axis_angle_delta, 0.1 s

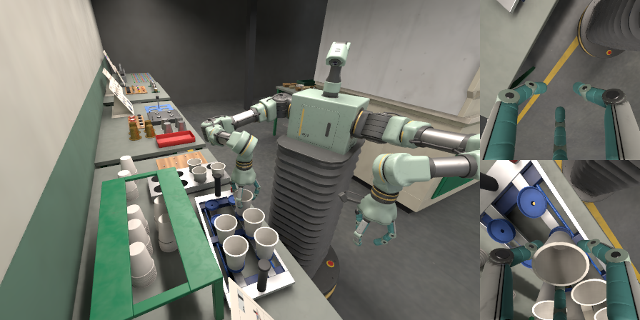R 463 -97 147, -1 0 -100, 7 100 0, 61, tips 0 -38 147, 33 19 146, -34 20 146. L 391 321 192, 0 0 -100, -72 -69 0, 48, tips 0 32 146, 27 -16 147, -28 -16 147. Base. Camera 992 335 708, -66 -57 -49, -66 75 2

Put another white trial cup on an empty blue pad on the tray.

right position: 0.0 0.0 -1.6; rotation: 0.63 -0.77 0.09 0.2; gripper: 4.7; thumb: 0.0 0.1 0.0; index: -0.3 -0.1 -0.1; middle: 0.3 -0.2 -0.1
left position: 0.0 0.0 0.0; rotation: 1.00 0.04 -0.07 0.1; thumb: 0.0 0.0 0.0; index: -0.1 -0.1 0.0; middle: 0.0 0.0 0.0
base: 0.0 0.0 0.0
